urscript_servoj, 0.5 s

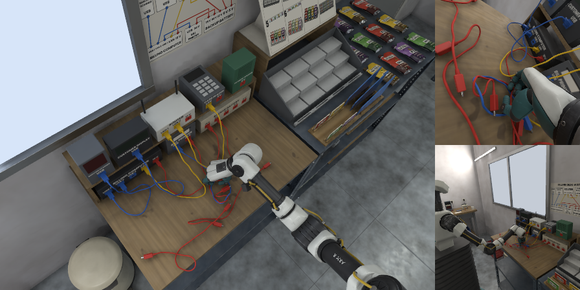R joints 33 25 78 47 -81 -42, 570 -347 829, 1 -1 -100, 78 62 0, 6, tips 18 33 106, 17 64 109, 7 44 74, -10 40 66, -21 39 59. Torso joints 332. Base. Camera 327 85 1967, 26 -44 -86, -82 -57 5
servoj([0.5708, 0.4409, 1.3614, 0.8263, -1.4107, -0.7339])
rq_move(238)
set_thumb([0.018, 0.033, 0.106])
set_index([0.017, 0.064, 0.109])
set_middle([0.007, 0.044, 0.074])
set_ring([-0.010, 0.040, 0.066])
set_little([-0.021, 0.039, 0.059])
set_torso([0.332])
set_base([0.000, 0.000, 0.0000])

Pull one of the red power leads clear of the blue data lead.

servoj([0.5480, 0.4478, 1.3888, 0.8327, -1.4163, -0.7209])
rq_move(239)
set_index([0.017, 0.062, 0.109])
set_middle([0.006, 0.044, 0.075])
set_base([0.000, 0.000, -0.0002])
